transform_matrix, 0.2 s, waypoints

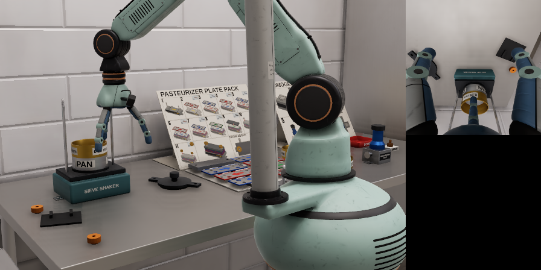R 419 285 189, 0 -1 -100, 51 86 -1, 142, tips 0 -82 147, 71 41 146, -71 41 146. Base. Camera -747 859 460, 79 -58 -20, -59 -81 0
matrix: -0.863 0.506 -0.005 0.419 0.506 0.863 -0.009 0.285 -0.001 -0.010 -1.000 0.189; gripper: 0.142; thumb: 0.000 -0.082 0.147; index: 0.071 0.041 0.146; middle: -0.071 0.041 0.146
base: 0.000 0.000 0.000

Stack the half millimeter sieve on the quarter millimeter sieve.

matrix: -0.863 0.506 -0.006 0.420 0.506 0.863 -0.005 0.281 0.002 -0.008 -1.000 0.190; thumb: 0.000 -0.082 0.146; index: 0.070 0.041 0.146
base: 0.007 -0.022 -0.002
